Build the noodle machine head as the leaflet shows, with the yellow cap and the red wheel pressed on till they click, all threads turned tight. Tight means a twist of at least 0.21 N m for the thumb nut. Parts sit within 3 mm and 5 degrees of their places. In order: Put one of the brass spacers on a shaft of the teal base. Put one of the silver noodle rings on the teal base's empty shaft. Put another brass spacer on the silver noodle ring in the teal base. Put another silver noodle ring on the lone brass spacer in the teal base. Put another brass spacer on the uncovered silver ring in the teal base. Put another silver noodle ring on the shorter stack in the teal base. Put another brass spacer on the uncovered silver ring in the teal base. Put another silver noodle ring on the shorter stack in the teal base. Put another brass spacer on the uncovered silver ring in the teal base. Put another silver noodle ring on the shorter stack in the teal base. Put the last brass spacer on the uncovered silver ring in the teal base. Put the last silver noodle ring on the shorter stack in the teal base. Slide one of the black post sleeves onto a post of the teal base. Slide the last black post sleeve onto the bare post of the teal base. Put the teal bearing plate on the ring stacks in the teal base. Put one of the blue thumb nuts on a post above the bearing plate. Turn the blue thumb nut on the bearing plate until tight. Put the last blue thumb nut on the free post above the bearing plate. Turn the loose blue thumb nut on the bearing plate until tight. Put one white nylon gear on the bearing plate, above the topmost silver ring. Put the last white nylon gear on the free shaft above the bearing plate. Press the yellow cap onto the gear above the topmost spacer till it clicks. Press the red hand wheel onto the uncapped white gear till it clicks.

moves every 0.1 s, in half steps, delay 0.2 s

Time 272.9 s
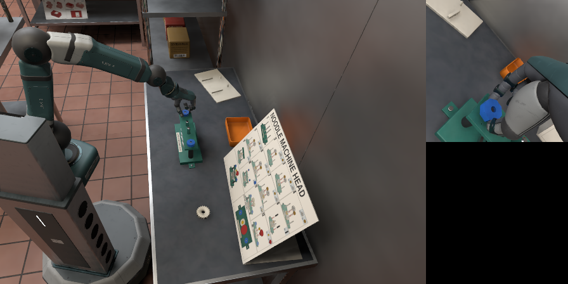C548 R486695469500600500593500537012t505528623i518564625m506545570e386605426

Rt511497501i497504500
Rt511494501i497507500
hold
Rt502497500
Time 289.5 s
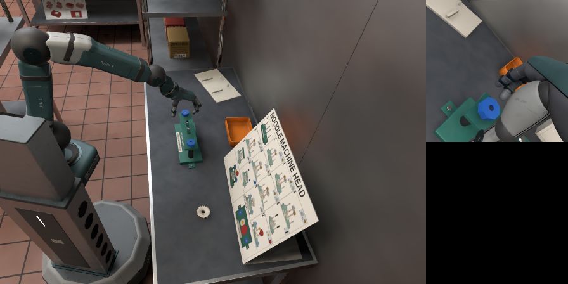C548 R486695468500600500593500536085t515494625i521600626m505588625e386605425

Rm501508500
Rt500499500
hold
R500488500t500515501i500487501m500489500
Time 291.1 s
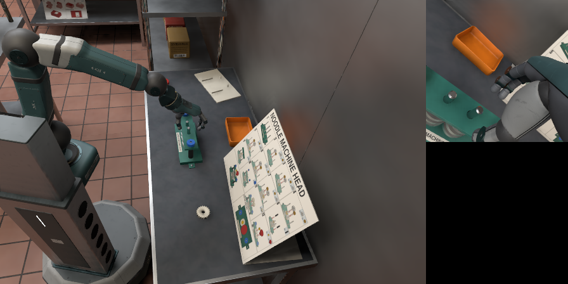C548 R493688437500600501599500510057t515509625i524581626m506581625e382605421

R522524388499524498500i500501500m500500499
R522522388499524498500i500501500m500501500
R522524388498522501500i500501500m500501500
R522524388498522501500
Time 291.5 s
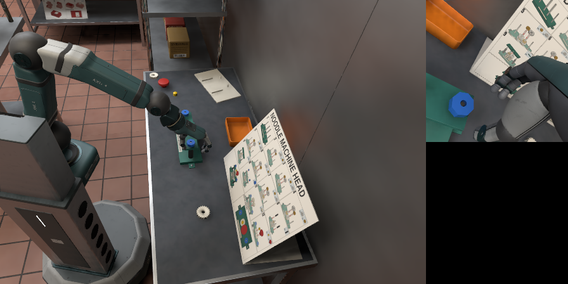C548 R498693415500600501600500492055t515511625i524581626m506581625e387605419

R522524388499522498500
R521524390499520498500
R521524390499520498500
R519526394499518498500
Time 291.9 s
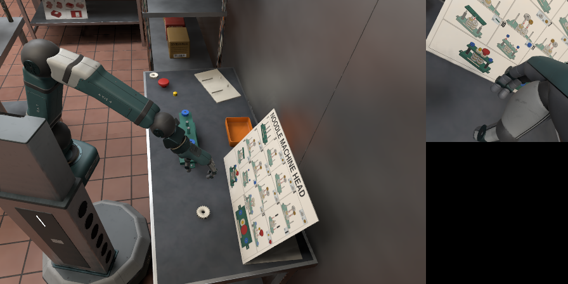C548 R503698392500600501597500475056t515511625i524582626m506582625e396607415

R516530405499516498500
R513538426499512498500
R506546455
R502542477498502501500
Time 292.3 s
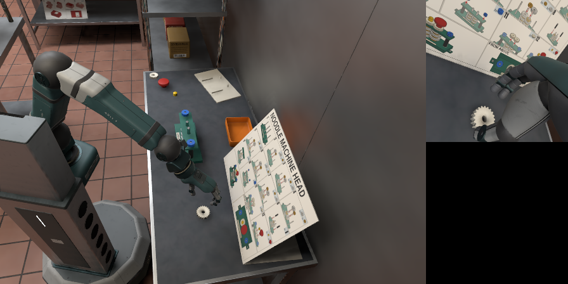C548 R508704372500600501593500463056t515511625i524582626m506582625e405611408

R499522490
hold
hold
hold
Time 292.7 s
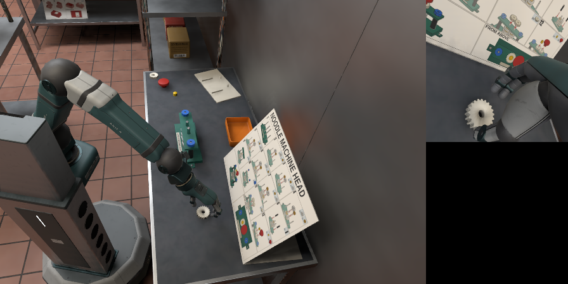C548 R508711367500600500592501461056t515511625i524582626m506582625e410614404

R500512500
R497526500
R497532500
R498528501
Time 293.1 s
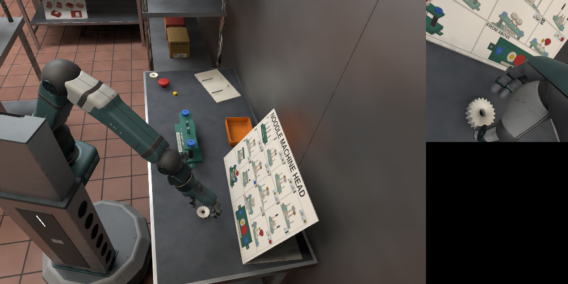C548 R508713367500600500592500461056t515511625i524582626m506582625e410614404

R500514500
R500504500
Rt500505500i500494500m500494500
Rt500512500i500488500m500488500
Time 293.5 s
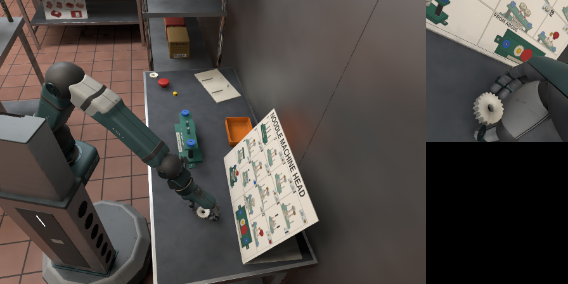C548 R508717367500600500592500461056t515511625i524582626m506582625e412616403

Ri500488500m500488500
Rt500511500i500494500m500495500
Rt500500499
Rt501506498i499496499m500498499
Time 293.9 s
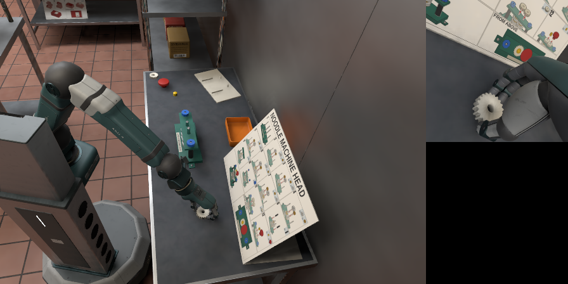C548 R508717367500600500592500461038t515519625i524572626m506571625e412616403

Rt501512497i499493498m500494498
Rt501516497i499492498m500493498
hold
Rt501516497i499491498m500493498
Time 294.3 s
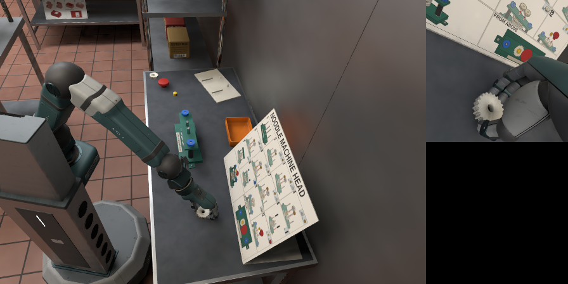C548 R508718367500600500592500461036t515520624i524571625m506571625e412616403

Rt501513498i499492499m500494499
Rt501510498i499494499m500495499
Rt501511498i499493499
R500496500t501514497i499492498m499494498
R500472500t501516497i499491498m499493498
R498444504t500511499i499494499m500495499
R496428522500496500500
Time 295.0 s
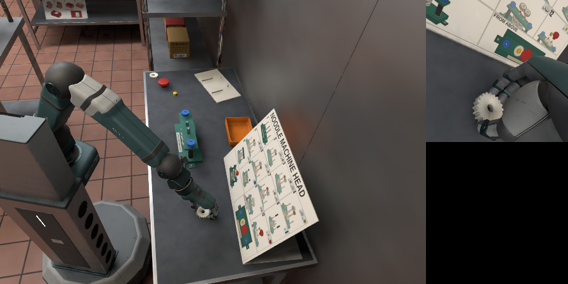C548 R508717367500600500592500461036t515520624i524571625m506570625e412616403

R491428545500492500500t500511498
R485442571500488500500t501511498
R479454592500484500500t501512498i499493499m500495498
R478460603500482500500
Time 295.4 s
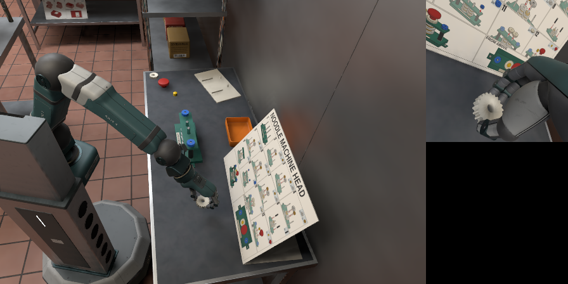C548 R507703372500600500593500464036t515520625i524571626m506570625e405611408

R478462606501480502500t501513497m500494498
R479462608501480502500t501515497i499492498
R481462609501478502500t501516497i499491498m499493498
R481462609501478502500
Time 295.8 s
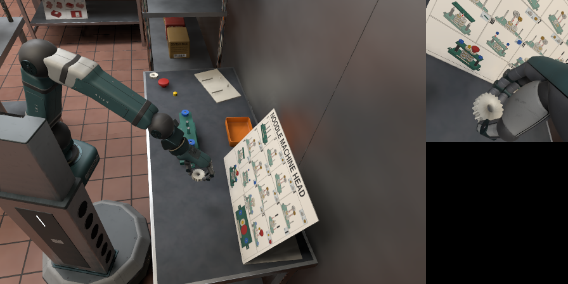C548 R502694393500600499597500477035t515520625i524571626m507570625e394607415

R481462609500478500500
R479462610500476500500
R478462612501476502500
R479464608501478502500
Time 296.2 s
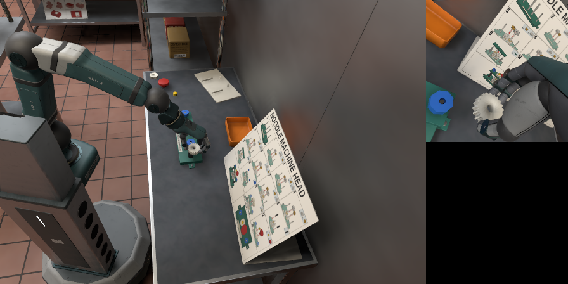C548 R497686415500600499600500494035t515520624i524571626m506570625e384605419

R481470598503480500500
R486490573502484499500
R492516546500490500500
R498540525501496502500t501513497i499493498m500495498
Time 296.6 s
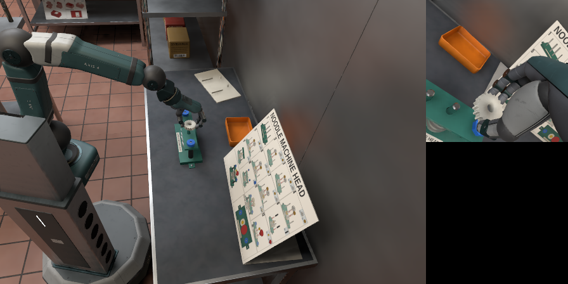C548 R492678436500600500599500511035t515520624i524571626m506570625e378604421

R499550511t500511498i499494499m501496499
R498534504
hold
hold
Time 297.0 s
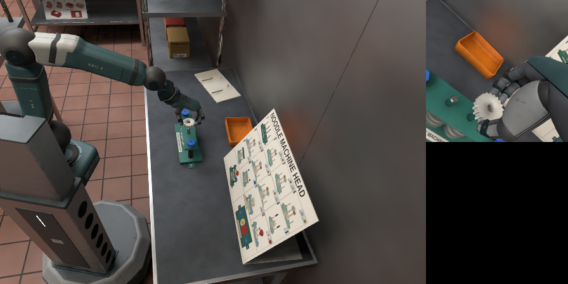C548 R491685442500600500599500515035t515520624i524571625m506570625e380604421

hold
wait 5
R500506500
R502514499
R502522499
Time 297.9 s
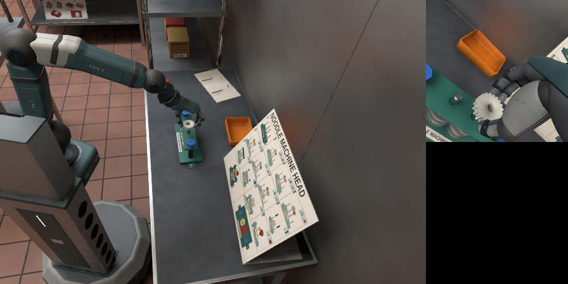C548 R491686442500600500599500515036t515520624i524571626m507570625e381604421

R500526500
R500532500
R500538500
R500526500t502511498m499495498
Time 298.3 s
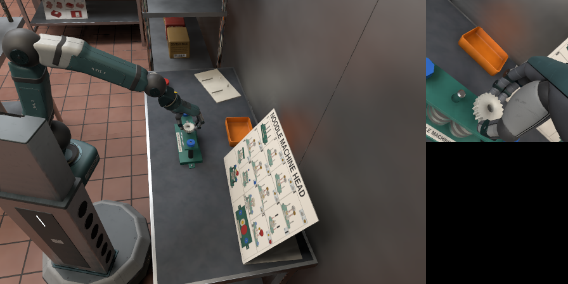C548 R491691442500600500599500515036t515520624i524571626m507570625e382605422

R500508500
hold
hold
Rt500508499i500495499m500497499
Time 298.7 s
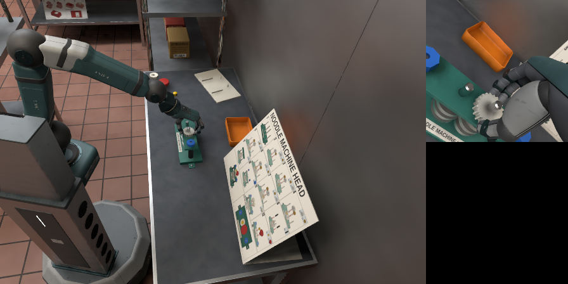C548 R491696442500600500599500515036t515520624i524571626m506570625e385605422

Rt500503500i500498500m500499500
Rt500499500i500501500m500501500
Rt500497500i500503500m500503500
Rt500495500i500505500m500505500
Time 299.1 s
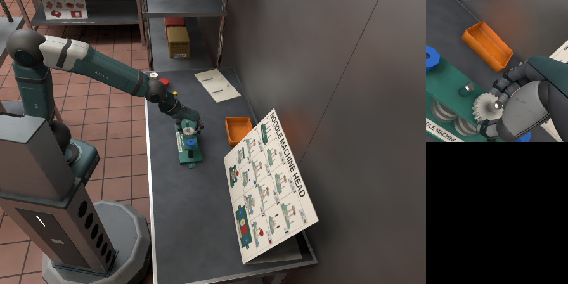C548 R491696442500600500599500515036t515519625i524571626m506570625e385605422

Rt500494500i500508500m500508500
Rt500497500
Ri500503500
R500496500t500501500
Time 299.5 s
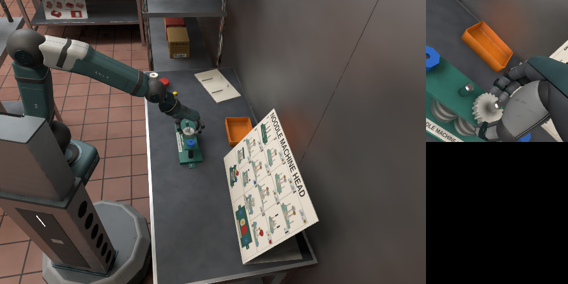C548 R491696442500600500599500515047t515514625i524577626m506576625e385605422

R500472500
R498446501t500498500i500502499m500503500
R494438511500498500500
R490448525500494500500
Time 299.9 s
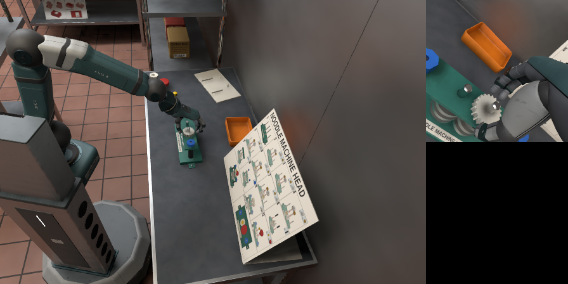C548 R491693442500600500599500515051t515514625i524580626m506580625e383605422

R481474551500486500500
R469498574500480500500
R461512592500476500500
R458518602501474502500
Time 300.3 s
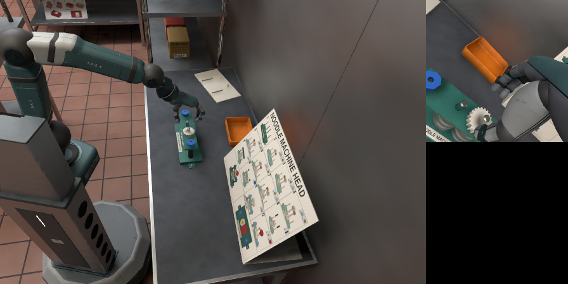C548 R489683448500600500598500520055t515512625i524582625m506582625e378604421

R455520607501474502500
R454520609501474502500
R454520609501474502500
R454520609500474500500
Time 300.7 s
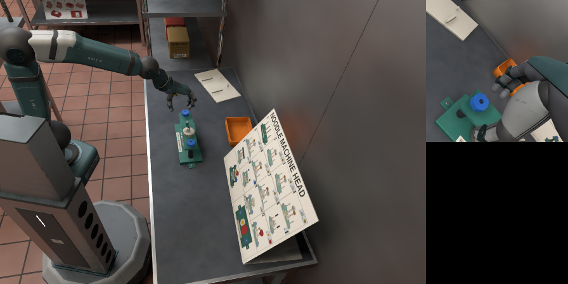C548 R480686468500600499592500538055t515512625i524582625m506582625e377604422

R452518610502474499500
R451518611503474500500
R452520610501474502500
R452520610501476502500
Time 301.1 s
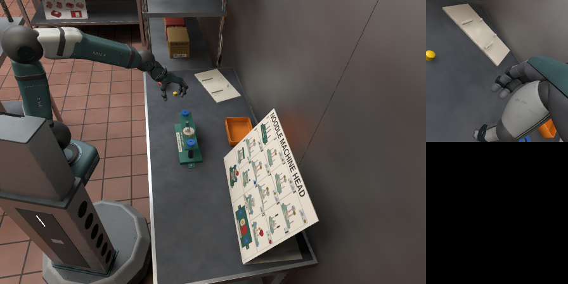C548 R471690490500600499583500556055t515512625i524582625m506582625e380605426

R452520610503476500500
R451520608503476500500
R451520608501478502500
R451520608501480502500
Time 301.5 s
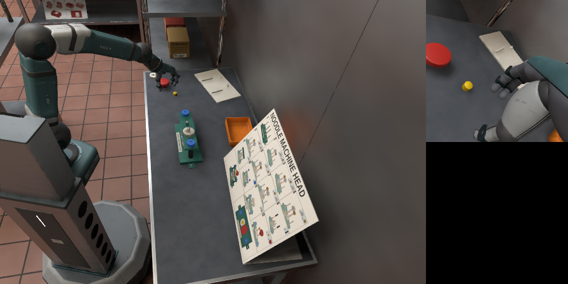C548 R461694513500600499571500571055t515512625i524582625m506582625e385606433

R451520608503480500500
R451518606502480499500
R451518606502482499500
R453522604503484500500
